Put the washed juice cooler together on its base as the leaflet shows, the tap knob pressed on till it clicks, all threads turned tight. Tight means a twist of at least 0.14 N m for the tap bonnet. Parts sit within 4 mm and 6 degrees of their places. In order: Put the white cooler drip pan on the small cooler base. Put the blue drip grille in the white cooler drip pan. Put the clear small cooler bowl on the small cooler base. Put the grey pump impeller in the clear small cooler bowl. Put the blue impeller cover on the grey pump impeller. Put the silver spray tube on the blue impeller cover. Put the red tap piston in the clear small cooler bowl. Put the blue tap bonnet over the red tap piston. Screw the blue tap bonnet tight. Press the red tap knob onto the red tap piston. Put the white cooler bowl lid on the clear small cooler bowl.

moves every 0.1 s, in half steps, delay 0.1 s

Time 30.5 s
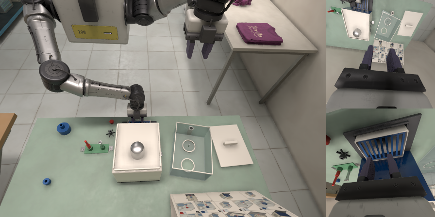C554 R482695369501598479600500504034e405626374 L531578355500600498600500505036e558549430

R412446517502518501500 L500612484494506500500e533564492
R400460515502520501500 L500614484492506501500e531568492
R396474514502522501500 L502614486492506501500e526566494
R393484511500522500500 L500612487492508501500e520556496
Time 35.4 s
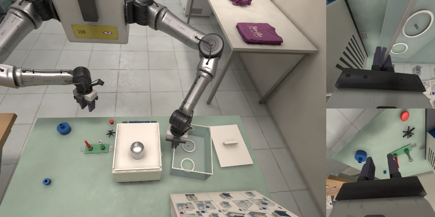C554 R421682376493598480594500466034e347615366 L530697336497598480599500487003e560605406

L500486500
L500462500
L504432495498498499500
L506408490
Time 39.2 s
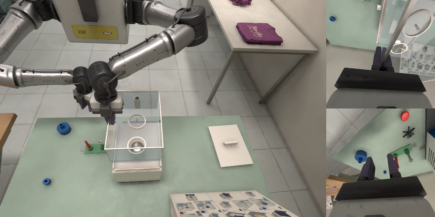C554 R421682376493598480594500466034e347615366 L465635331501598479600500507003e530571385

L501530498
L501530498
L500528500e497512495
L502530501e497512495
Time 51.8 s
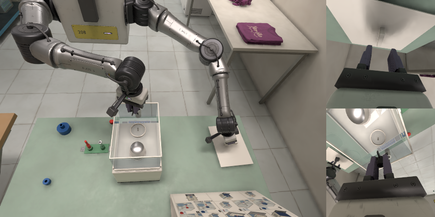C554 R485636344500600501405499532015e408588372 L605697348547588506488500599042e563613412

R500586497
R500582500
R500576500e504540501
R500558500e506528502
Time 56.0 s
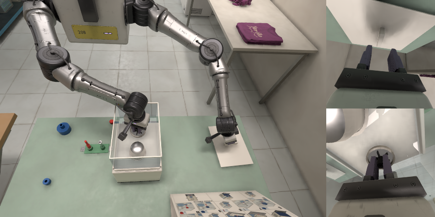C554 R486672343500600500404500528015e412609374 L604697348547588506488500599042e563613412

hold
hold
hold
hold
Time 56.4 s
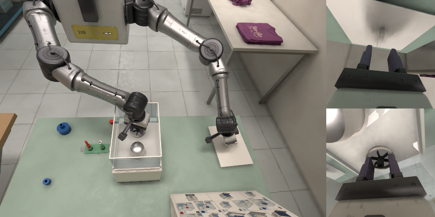C554 R486672343500600500404500528042e412609374 L604697348547588506488500599042e563613412

hold
R500492500
R500470500
R500446500
R500428500
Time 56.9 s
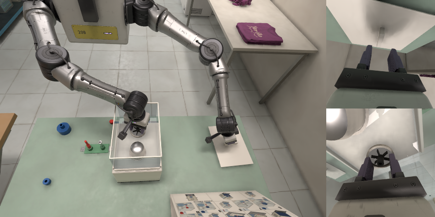C554 R486669344500600500404500528042e411608373 L604697348547588506488500599042e563613412

R496416499
R490408502500498500500e481440492
R474408506499496502500
R446418511496496502500
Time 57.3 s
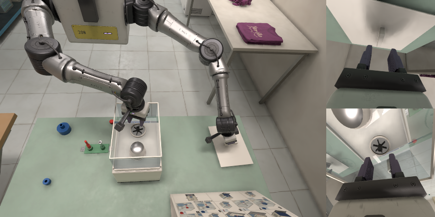C554 R485651344500600500404500527042e408597371 L604697348547588506488500599042e563614413

R422436517497494500500
R404460523499492502500
R397482528497492503500e389470479
R395498531496492502500
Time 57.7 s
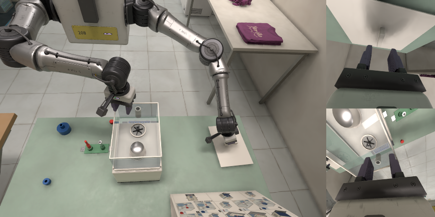C554 R470637347500600497403500523042e390587366 L604697348547588506488500599042e563614413

R395510531496492502500
R395524531496490502500
R396532532496490502500
R397538531496490502500e401508508
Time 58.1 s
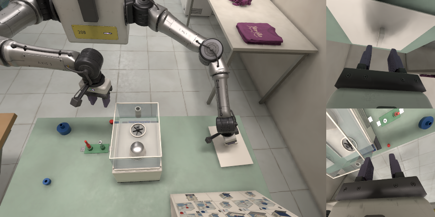C554 R447638354499600492401500517042e367585363 L604697348547588506488500599042e563613412

R400544527496490502500e405508513
R403550527496490502500e406516517
R406554527496490502500e409528520
R408556524494490500500e413530525
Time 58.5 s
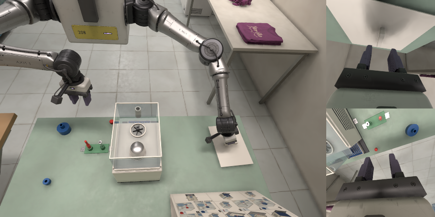C554 R426647360499599488400500509042e346587366 L604697348547588506488500599042e563614413

R411560521494490500500
R412564519494490500500
R415566516494492500500
R416572515496492502500
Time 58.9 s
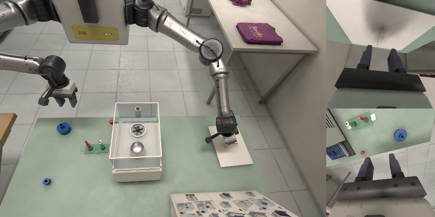C554 R406660365500599484400501502042e327594372 L604697348547588506488500599042e563614413

R420576513497492500500
R427580508497494500500
R438580505497496500500
R457576498497496500500e475532523
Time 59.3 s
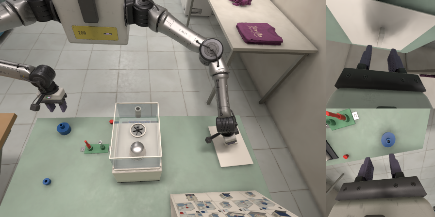C554 R389677367501598481400500496042e312604382 L604697348547588506488500599042e563614413

R477562493
R492538493
R500520497
hold
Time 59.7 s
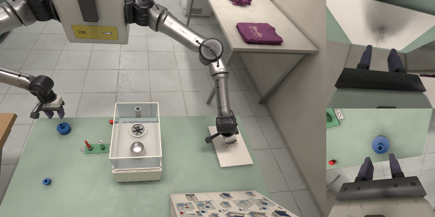C554 R383690367501598480400500494042e309610385 L604697348547588506488500599042e563613412

R498502499
hold
R500500500
hold
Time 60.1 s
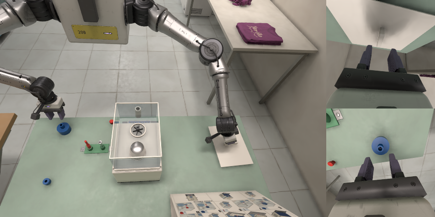C554 R383691366501598480400500494042e309610385 L604697348547588506488500599042e563613412

hold
R501516496
R501532493
R502544491
R502548491
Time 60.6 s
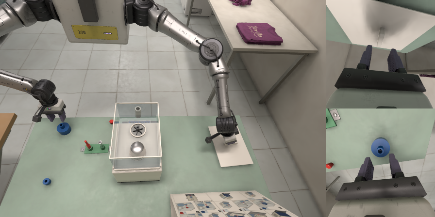C554 R383695365501598480400500494042e310612384 L604697348547588506488500599042e563613412

R501550490
R501544490497498500500
R501532493
R500520497500500500500
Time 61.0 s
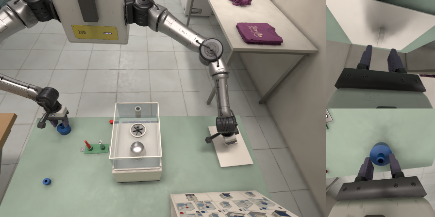C554 R383705363501598479400500493042e313618383 L604697348547588506488500599042e563613412

R500510497
hold
hold
R500500500
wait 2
R500500500500500500460
R500500500500500500460
R500500500500500500460
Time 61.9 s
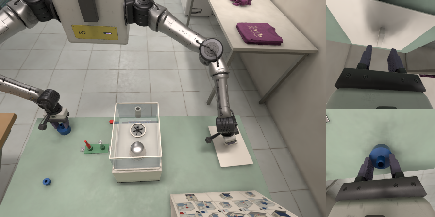C554 R383707363501598479400500494042e314620383 L604697348547588506488500599042e563613412

hold
R500500500500500500465
hold
hold
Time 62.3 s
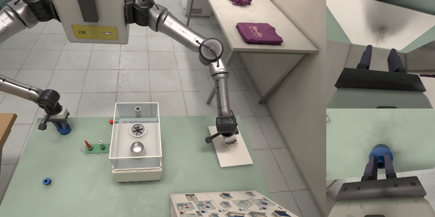C554 R383707363501598479400500494020e314620383 L604697348547588506488500599042e563613412

hold
R500488500
R500464500
R510438498
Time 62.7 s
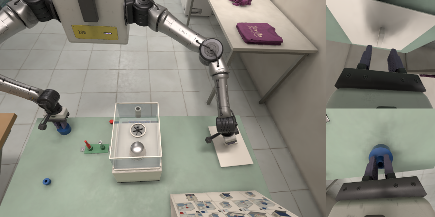C554 R383707363501598479400500494019e313619383 L604697348547588506488500599042e563613412

R528420495
R545412491e522450474
R559412487500498500500
R567414486500494500500
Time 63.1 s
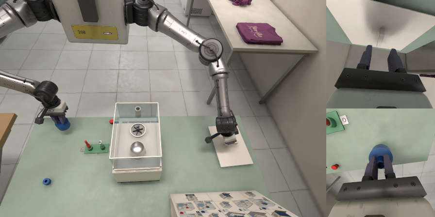C554 R388691362501598479400500494019e314611380 L604697348547588506488500599042e563613412

R570418486500488500500
R571420487500484500500
R573420486500484500500
R572422483500482500500
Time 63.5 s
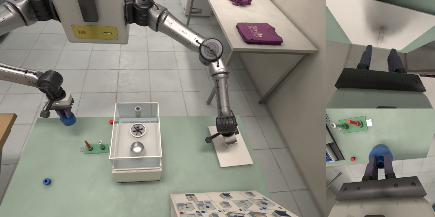C554 R403672359503598479401500486019e325601373 L604697348547588506488500599042e563613412

R572422483500478500500
R574422484500478500500
R577424484500478500500e560452483
R578426483500476500500e563456485
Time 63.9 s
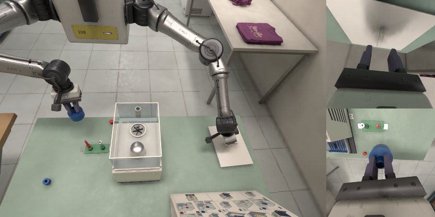C554 R419655356506598480404500471019e337591368 L604697348547588506488500599042e563613412

R578426483500476500500e563462488
R578428483500476500500e563466491
R581432482498476499500e569468493
R587436482500476497500e572470496
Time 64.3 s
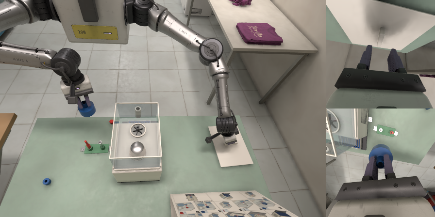C554 R436639352509598482411499454019e351582365 L604697348547588506488500599042e563613412

R589440482501476498500
R592448482500478500500
R597456483498478499500
R600470485498480499500
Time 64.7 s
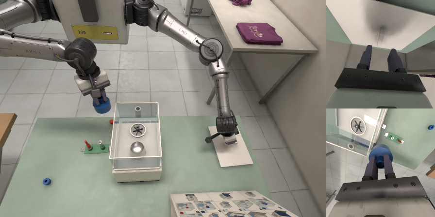C554 R455626348512598484421500439019e369577365 L604697348547588506488500599042e563613412

R604486484498482499500e603502512
R600508485498484499500
R587532488498486499500
R563554491498490499500
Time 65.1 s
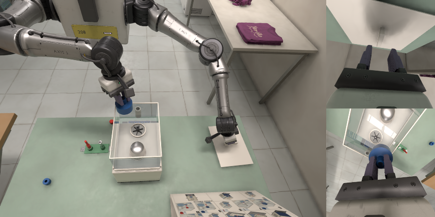C554 R477623345515598486430500428019e390578367 L604697348547588506488500599042e563613412

R532568496497494500500
R510578498e511536499
R498582499500500500500
R498580499
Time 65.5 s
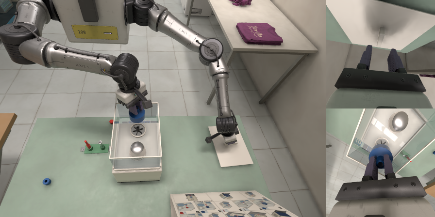C554 R486636344516598486434500425019e400587368 L604697348547588506488500599042e563613412

R500576500
R500560500
R499536502
R498516499
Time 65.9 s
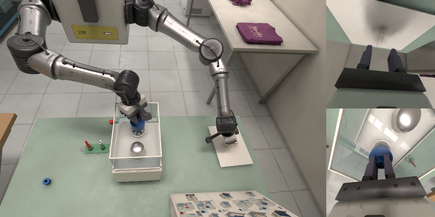C554 R486652344516598486434500425019e400596368 L604697348547588506488500599042e563613413

R498506499
R500502500
hold
hold
hold
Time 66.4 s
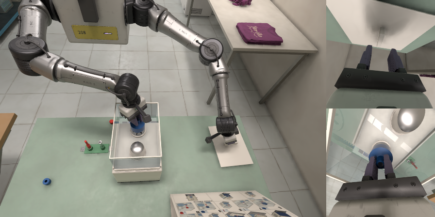C554 R486654344516598486434500425019e400597368 L604697348547588506488500599042e563613413

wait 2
R500502500
R499506502
R499510502
R500510500
R500510500
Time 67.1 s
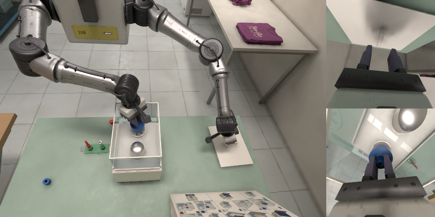C554 R486656344516598486434500425019e400598368 L604697348547588506488500599042e563613413

R500510500
R500510500
R500512500
R500512500
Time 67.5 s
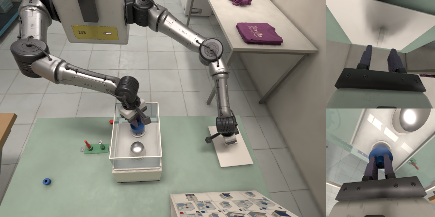C554 R486658344516598486434500425019e400600368 L604697348547588506488500599042e563613413

R500512500
R500510500e503498500
R500510500
R500508500
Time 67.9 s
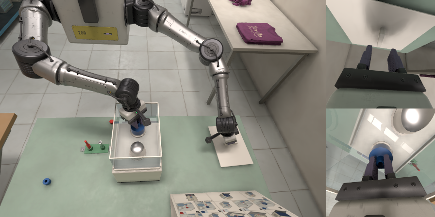C554 R486661344516598486434500425019e400600368 L604697348547588506488500599042e563614413

R500506500
R500508500
R500506500
R500506500
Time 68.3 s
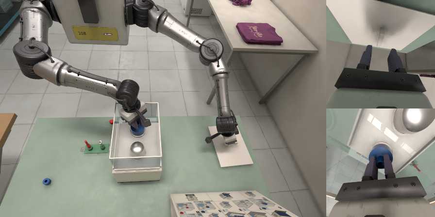C554 R486662344516598486434500425019e401601368 L604697348547588506488500599042e564614413

R500508500
R500508500
R500506500
R498504499
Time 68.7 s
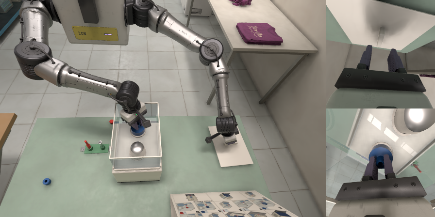C554 R486664344516598486434500425019e401602368 L604697348547588506488500599042e564614413

hold
hold
R500500500
hold
hold
hold
R500500500500500500519
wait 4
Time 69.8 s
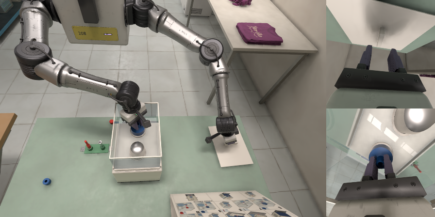C554 R486664344516598486434500425019e401602368 L604697348547588506488500599042e564614413

hold
hold
hold
R499492502
R495472503
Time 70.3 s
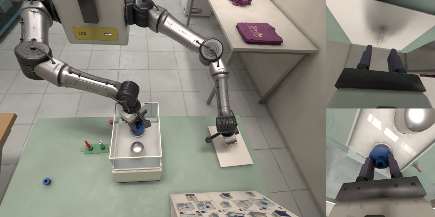C554 R486664344516598486434500425038e401602368 L604697348547588506488500599042e564614413

R490448505
R486428504
R479416500
R464412490e461442493
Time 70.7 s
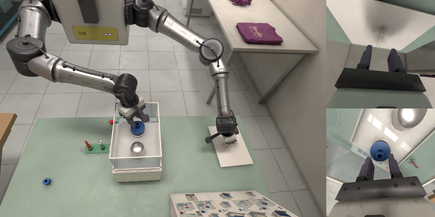C554 R484654345516598486434500425038e398597367 L604697348547588506488500599042e564614413

R446418483
R423436479
R407468483
R400500488
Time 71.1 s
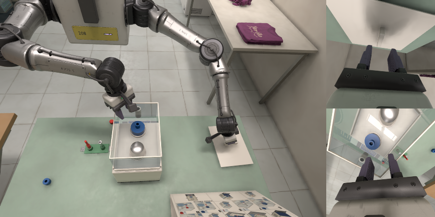C554 R473637342516598486434500425038e386586365 L604697348547588506488500599042e564614413

R402528495e403508493
R408552497e413518497
R418566501e421528500
R429580503e439538500
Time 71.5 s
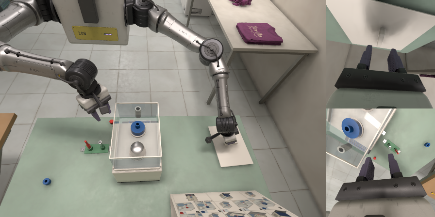C554 R452641340516598486434500425038e365587363 L604697348547588506488500599042e564614413

R442588503
R455596503
R466602503
R479604503
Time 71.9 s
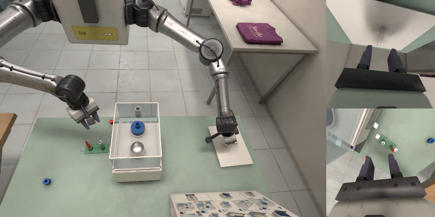C554 R439660340516598486434500425038e353597364 L604697348547588506488500599042e564614413

R493600502e507554501
R504586498e518544500
R507564495
R505538497
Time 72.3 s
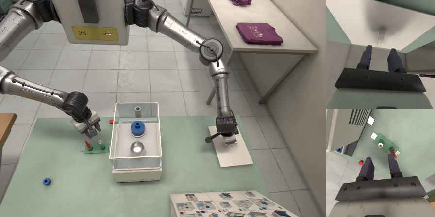C554 R436681341516598486434500425038e354609364 L604697348547588506488500599042e564614413

R503520497
hold
hold
R500500500
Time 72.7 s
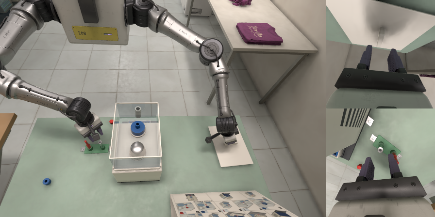C554 R437687340516598486434500425038e356612364 L604697348547588506488500599042e564614413

R500500500
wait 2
R504524495
R508548494
R511562493
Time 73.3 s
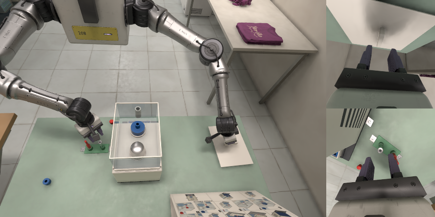C554 R437688339516598486434500425038e356614364 L604697348547588506488500599042e564614413

R509560492
R508546494
R503524497
R501508498
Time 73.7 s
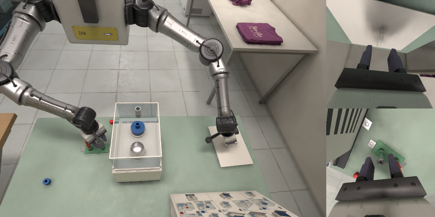C554 R439701338516598486434500425038e361622365 L604697348547588506488500599042e564614413

R500504500
hold
hold
hold
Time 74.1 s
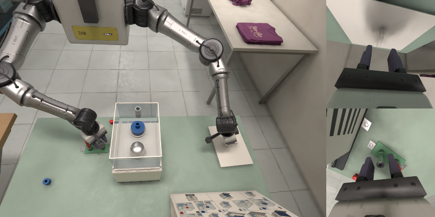C554 R440702338516598486434500425038e361622365 L604697348547588506488500599042e564614413

R500500500500500500462
hold
hold
hold
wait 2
